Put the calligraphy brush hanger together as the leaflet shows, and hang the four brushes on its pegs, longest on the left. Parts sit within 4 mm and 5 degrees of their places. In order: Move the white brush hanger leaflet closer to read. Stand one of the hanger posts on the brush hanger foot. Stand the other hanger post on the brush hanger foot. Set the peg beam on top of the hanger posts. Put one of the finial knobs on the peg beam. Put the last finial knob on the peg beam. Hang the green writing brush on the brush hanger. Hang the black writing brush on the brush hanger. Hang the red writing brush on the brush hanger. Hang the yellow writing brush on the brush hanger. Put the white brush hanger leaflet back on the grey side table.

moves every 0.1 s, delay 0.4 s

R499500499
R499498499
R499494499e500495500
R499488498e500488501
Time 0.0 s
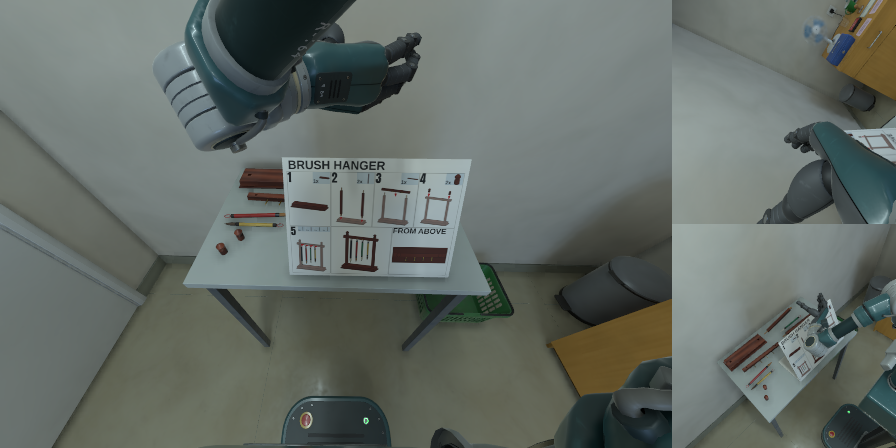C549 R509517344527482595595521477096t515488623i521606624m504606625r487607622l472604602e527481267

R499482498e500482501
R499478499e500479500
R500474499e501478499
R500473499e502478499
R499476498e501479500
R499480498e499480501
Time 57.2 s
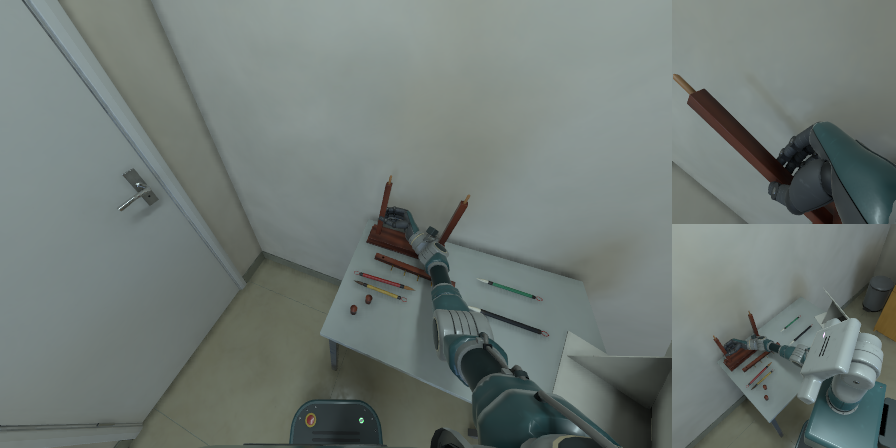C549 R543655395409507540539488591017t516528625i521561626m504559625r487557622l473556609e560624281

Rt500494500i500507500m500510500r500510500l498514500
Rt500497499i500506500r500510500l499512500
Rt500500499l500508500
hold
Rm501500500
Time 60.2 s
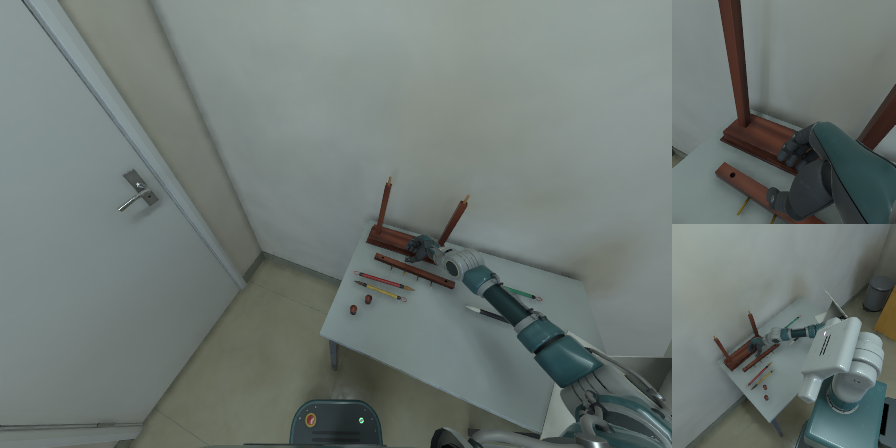C548 R563670360456588517531497595036t515522624i521572626m504572626r487573622l472575609e602612249

R500512497499501496500
R499507499
hold
hold
hold
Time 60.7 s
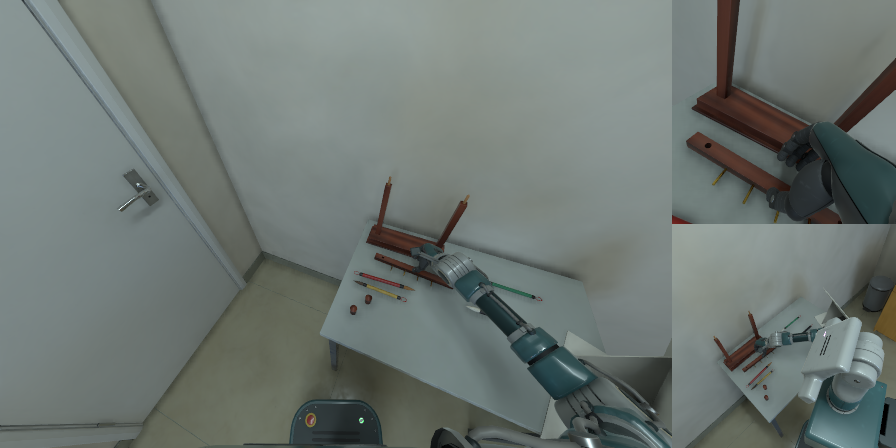C549 R568676355476596513537497593036t515522624i521572626m504572626r487573622l472575609e599616248

R499503499499500500500
R499507499
R499512499
R500514499500500501500
R499513498
R499509498
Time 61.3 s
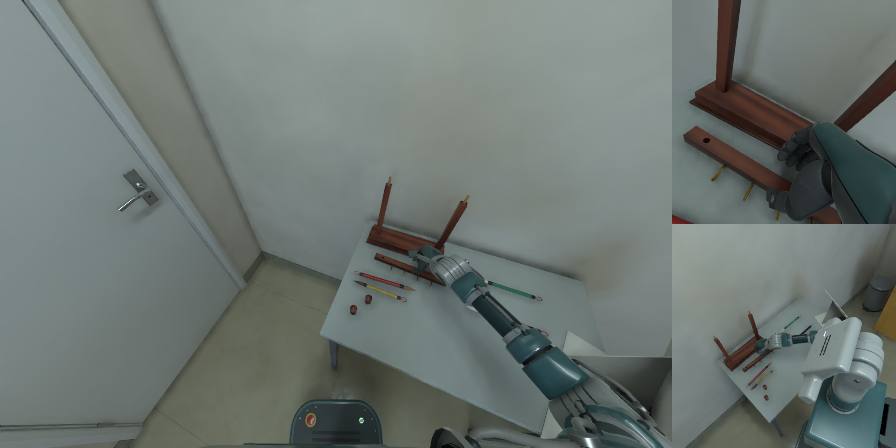C548 R568678355476596513537497593036t515522624i521572626m504572626r487573622l472575609e598616248

hold
hold
R499501499
Rt500505500i500494500m500495500r500496500l500495500
hold
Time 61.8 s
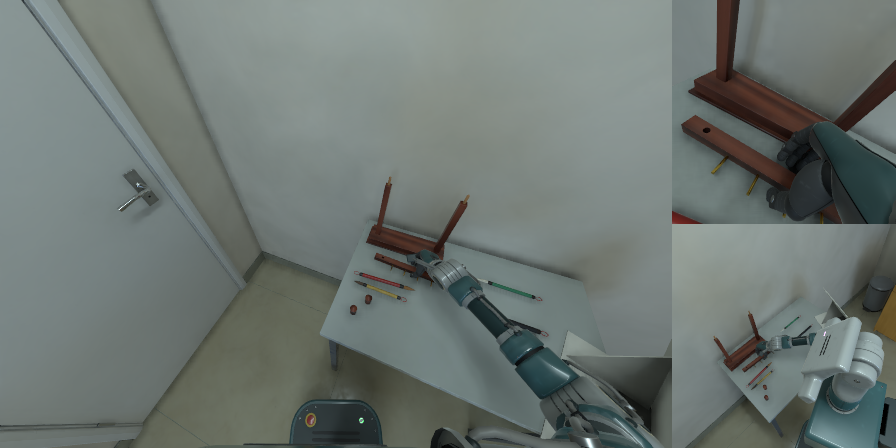C548 R568684355475596513537497593036t515522624i521572626m504572625r487572621l472575609e596618248

Ri500494500m500495500r500496500l500495500
R499501498t499504500i500494500m500495500r500496500l500495500
Rt499504500i500494500m500495500r500496500l500495500
Rt500499500i500494500m500495500r500496500l500495500
Rt500498500i500498500m500495500r500496500l500495500
Rm500495500r500496500l500495500
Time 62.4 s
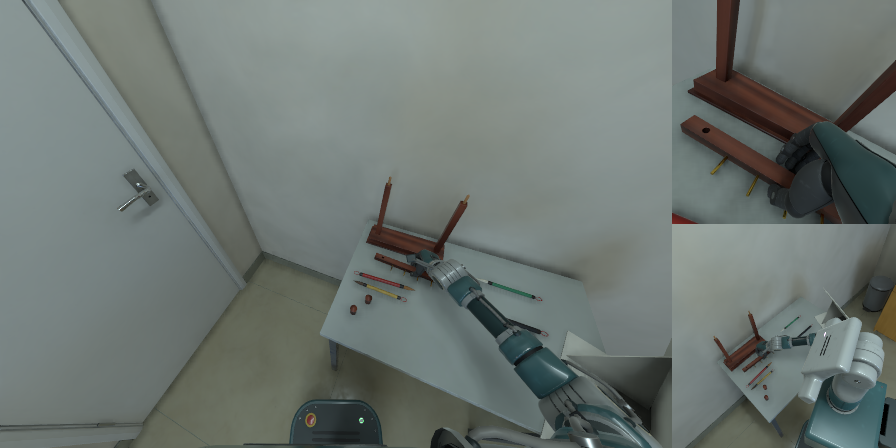C548 R568684355476596513537497593026t516526624i521566626m504568625r488569621l472570609e596618248

Rm500495500r500496500l500495500
Rm500495500r500496500l500495500
Rt500504500i500496499m499500500r500494500l500496500
Rt501509498i500494498m500499499r500493500
Rt501514497i499492498m500498499
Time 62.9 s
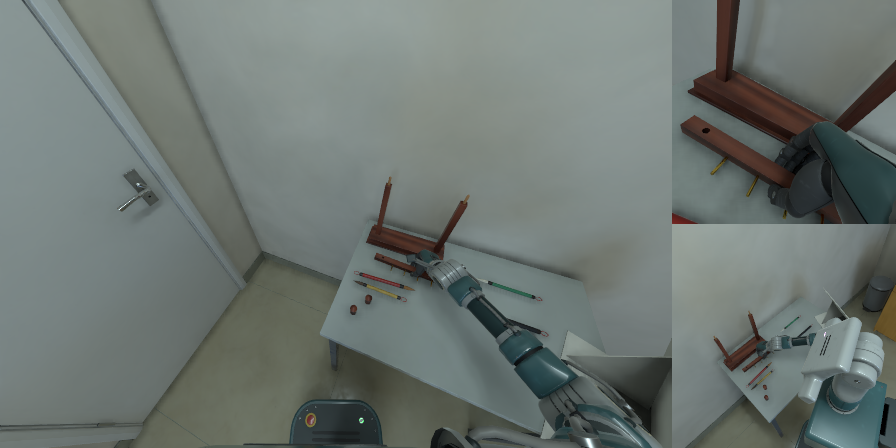C548 R568684355476596513537497593021t515525624i521562626m504560625r488564621l472562609e596618248

Rt501514496m500497498r500498500
Rt501515496i499491497m500496498l500498500
hold
Rm500496499
hold
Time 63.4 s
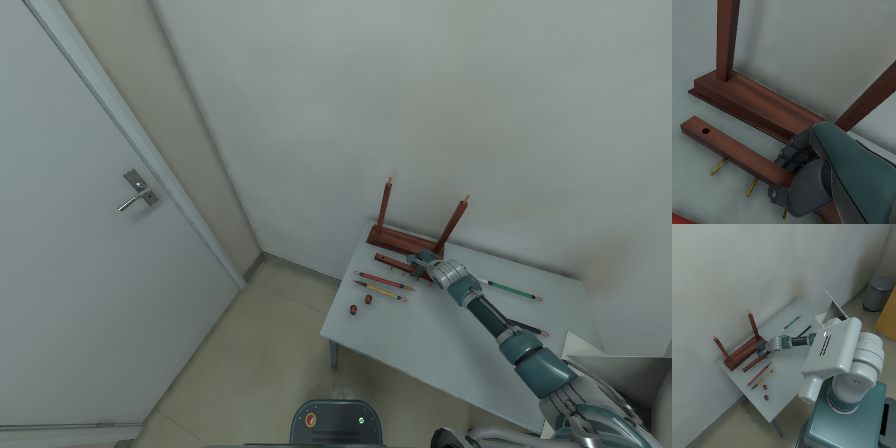C548 R568684355476596513537497593018t515527624i521560626m504559625r487557622l472557609e596618249

hold
R499493498
R499483498
R498468500500499500500t500512497i500492498
R497457500t499510498i500493498m500497499
R497448502t499512497i500492498
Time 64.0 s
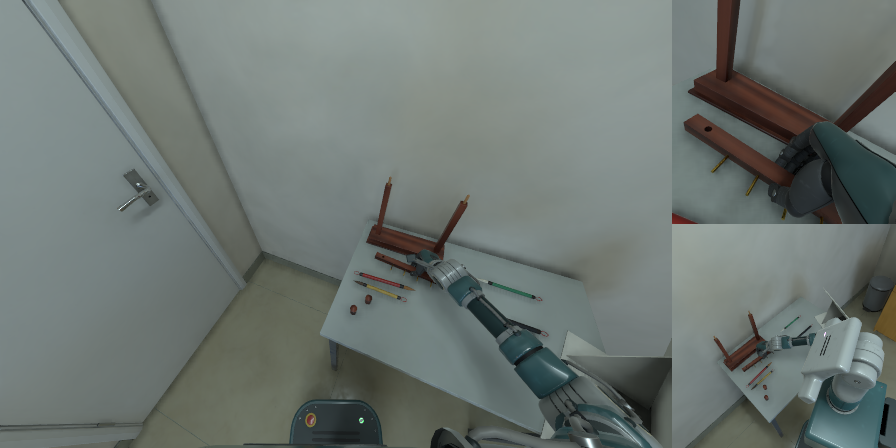C548 R568684355476596513537497593017t515527624i521560626m504559625r488557622l472555609e597618248

R495445503500499500500t500513497e516479507
R494445505500498500500t500515496i500491497e514479511
R495445507r500498499e511481513
R496446510500498500500e508483516
R497446512i499492497
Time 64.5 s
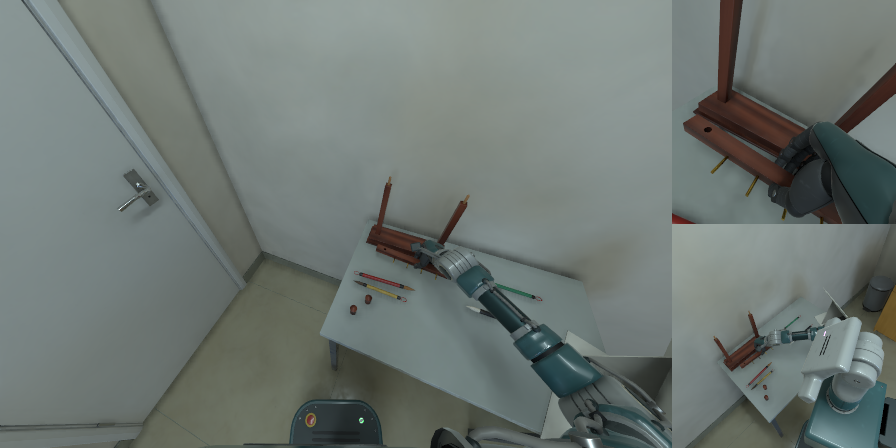C548 R567664355476596512536497593018t515527624i521560626m504559625r487557622l472555609e603610249

R497447514500498500500
R497447516
R498448518500498501500
R499448520
R500450523500499500500
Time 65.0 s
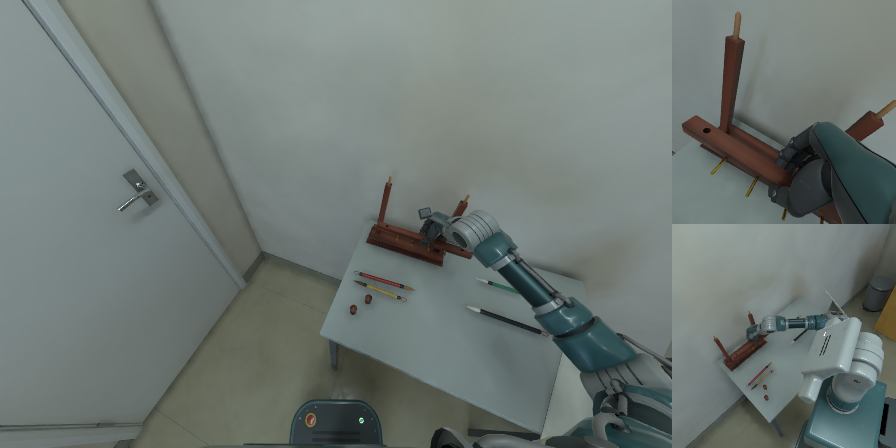C549 R565636360475596512533497594017t515527624i521560626m504559625r487557621l472555609e607602258

R501452524500499500500
R501458524
R502465523501499500500
R502476521
R502486518501500499500
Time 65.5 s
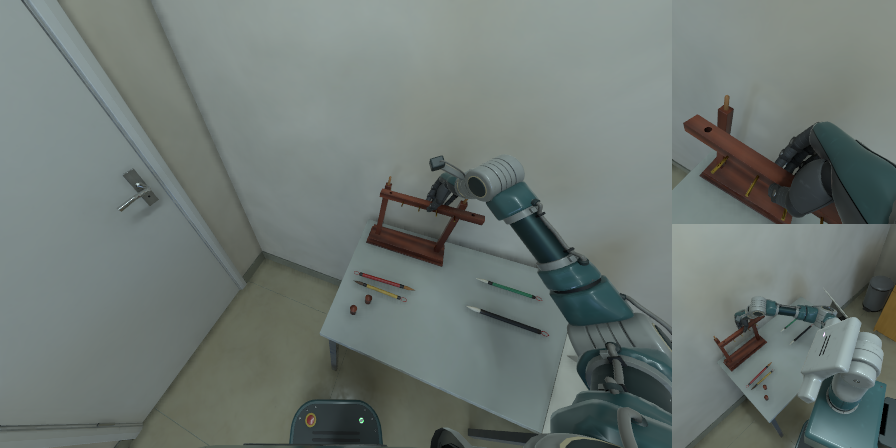C549 R565609371475596511530497595017t515527624i521560626m504559625r487557621l472555609e603595274

R501500513
R500510508
R499515503
R499513500
hold
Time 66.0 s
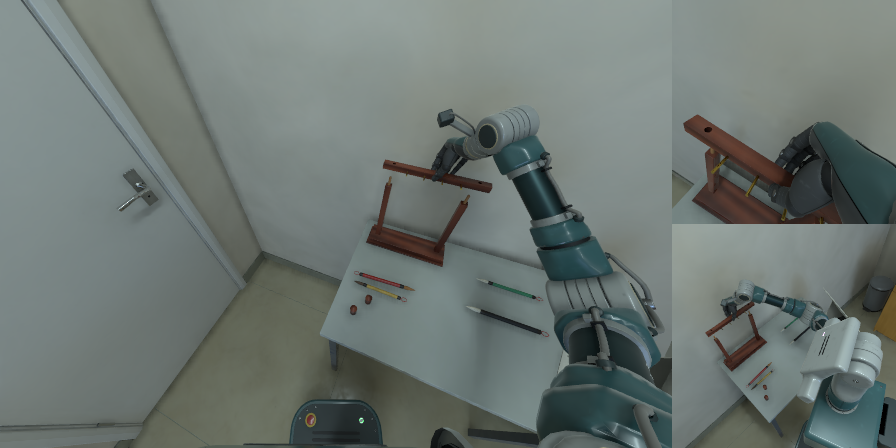C549 R567596383475596511529497596017t515527624i521560626m504559625r487557621l472555609e598590284

R499501498
Rt499514496
hold
R499499499
R499502499
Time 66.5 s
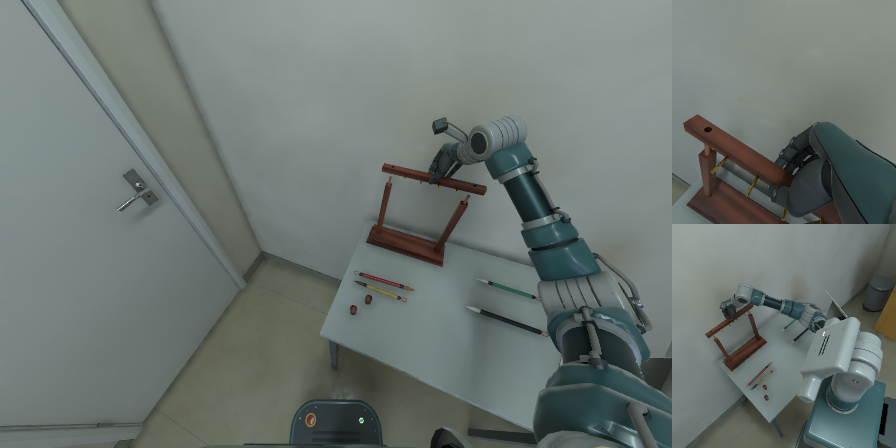C549 R567602384475596511529496596017t515527624i521560626m504559625r487557621l472555609e597592283

R498504499500499500500
R498505499
R498503499499499500500
R498504499
R499505499
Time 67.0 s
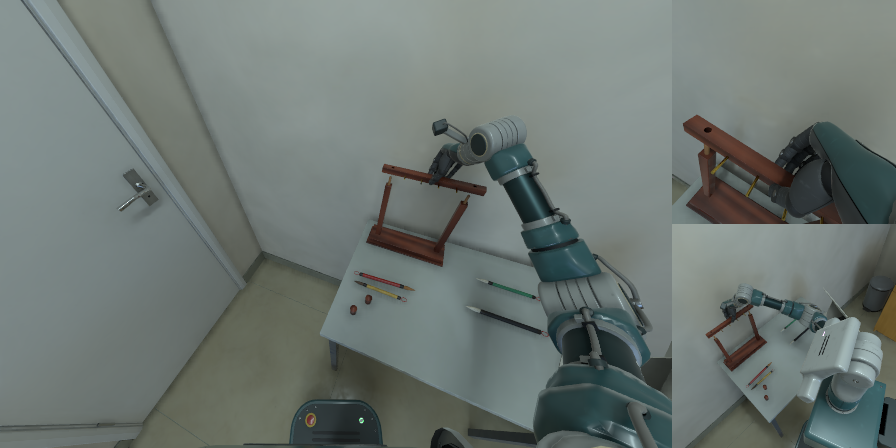C549 R567603384475596511528496596017t515527624i521560626m504559625r487557621l472555609e597592283

R499506498
R499505498
R499503498
hold
R499499499
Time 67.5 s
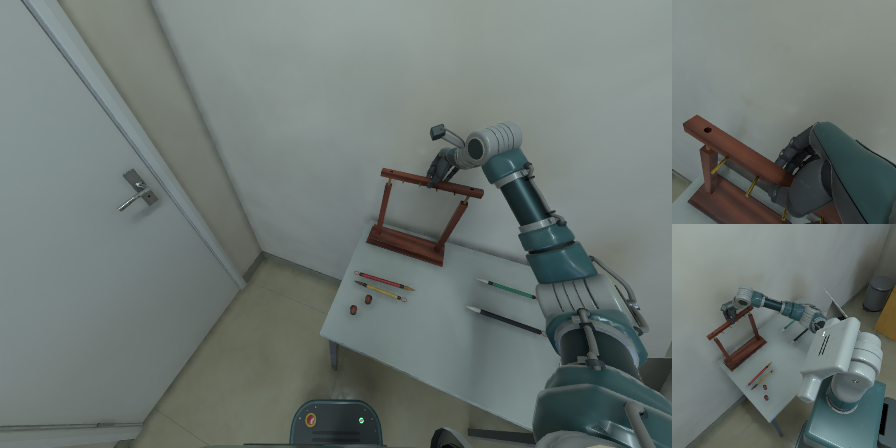C549 R567606384475596510528497596017t515527624i521560626m504559625r487557621l472555609e597593282

hold
R499500499
R499504499e502499498
R499509499
R499512499
R498513498
R498510498t499514497l499499500
